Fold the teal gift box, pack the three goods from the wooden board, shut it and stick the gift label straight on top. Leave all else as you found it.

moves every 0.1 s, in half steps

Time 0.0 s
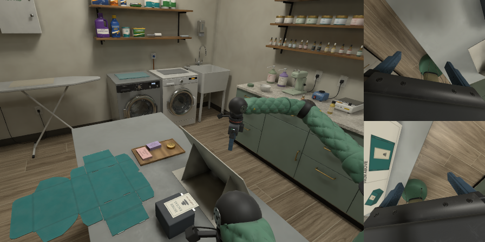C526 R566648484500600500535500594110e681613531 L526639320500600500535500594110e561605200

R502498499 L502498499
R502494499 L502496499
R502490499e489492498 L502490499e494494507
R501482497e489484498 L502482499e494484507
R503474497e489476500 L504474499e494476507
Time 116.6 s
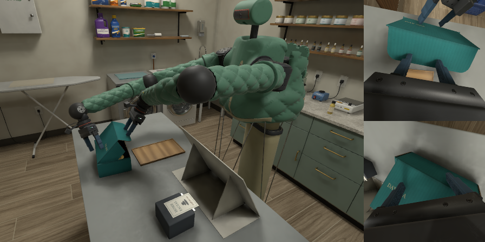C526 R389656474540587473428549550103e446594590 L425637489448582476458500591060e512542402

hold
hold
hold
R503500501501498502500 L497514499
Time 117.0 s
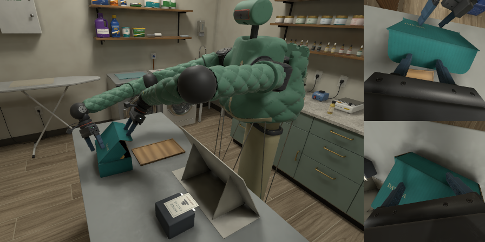C526 R390656475540587472428549550103e446594591 L425637489449582476458500591060e512542401

R503500503501498504500 L493530498
L490536497
R503500503501498504500 L490530497e488526509
R503500503503498503500 L488526496e487522511
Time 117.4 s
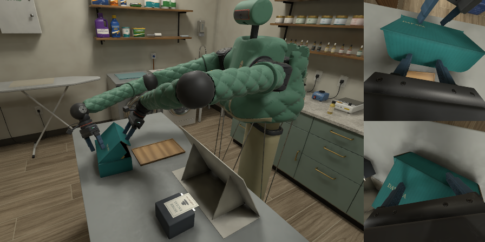C526 R390657475539588474427547549103e446594591 L423643488449582476458500591060e511547402

R503500503504498505500 L487526494e487524511
R503500503505496507500 L488528496e487528511
R505502502504494509500 L490530495e490530508
R508504503506494510500 L496528500e490526508
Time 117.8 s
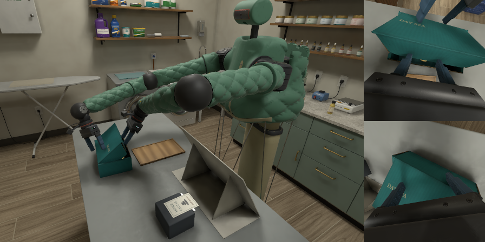C526 R390657475536590477424543549103e445592590 L421650487449582476458501591060e510550403

R508506503507494512500 L503520503
R508506503508494514500 L509518507
R510510503508494514500 L516522509
R507508502507496512500 L530510516
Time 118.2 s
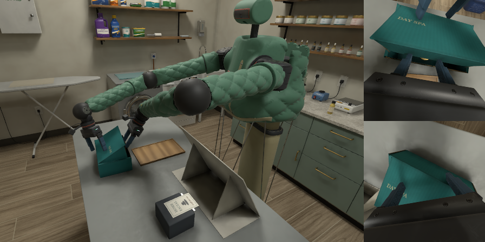C526 R391658475530594482419535548103e445590591 L422654488449582476458500591060e509553404

R507508502506496510500 L546496519e500506500
R505508502507496512500 L559470497e519488482
R505508502508494516500 L565450468e544472457
R504508500510494520500 L562444444e563472441
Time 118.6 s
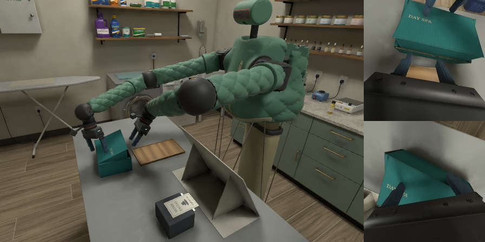C526 R391659475525596487416528547103e444589591 L431652487448582476458501591060e514550398

R504510500510494520500 L556450429e572476438
R502512499510496520500 L547462415e579480437
R500510500509496518500 L538466410e583480438
R501508502506498517500 L536472409e583488444
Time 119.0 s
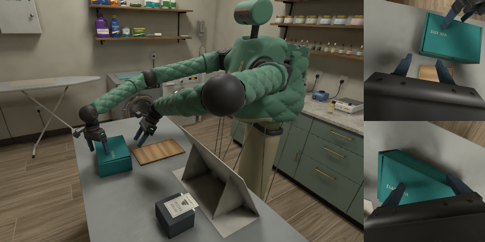C526 R392661475511599495411512545103e444587590 L443642469448582476459500591060e531544385

R501504502505498513500 L532472417e579486450
L521482449
L507490480
R500506504 L501500502
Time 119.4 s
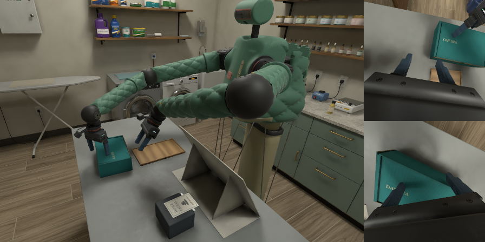C526 R392661475506600497410507544103e444585590 L447638457448582476459500591060e543542377

hold
hold
hold
R501474502 L490498497498514494495
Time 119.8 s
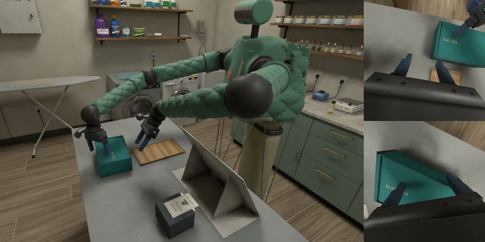C526 R392661475507600497410508544103e444585590 L447638457449582476458500591060e543542377

R504448505500500504497 L476498492496528489490
R532444517494490511500 L468496489495534487500
R568466536485478517494 L470494490495534487495e492478507
R589478547479472519500e491506604 L471494492494536485500e487476509
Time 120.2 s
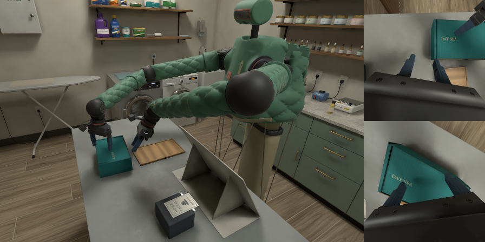C526 R398653478500600493407503537097e442583601 L441639455452586484479506598045e544538378

R592480550479470519496e497506602 L471494492494536485495e482478514
R593480546479470517500e504508593 L472496487494534485500e479482517
R593484541479470517497e509514589 L470500484494534485495e478490515
R593484541479470517500e510516588 L470500484494536485500e478508511
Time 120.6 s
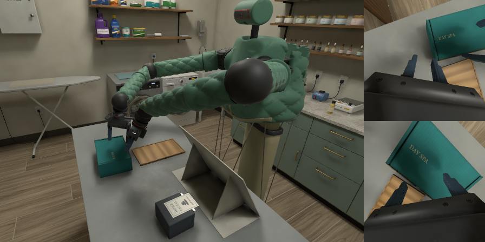C526 R416650487490597477402494517090e442582624 L435638452458590492505511599035e542533380

R591484540479472517496e515516582 L472500487496534484495e479526508
R592484539479472517500 L472500487494534485500
R588484533479472517496 L472496489494534485495
R582490518479470519500 L472498489494536485500
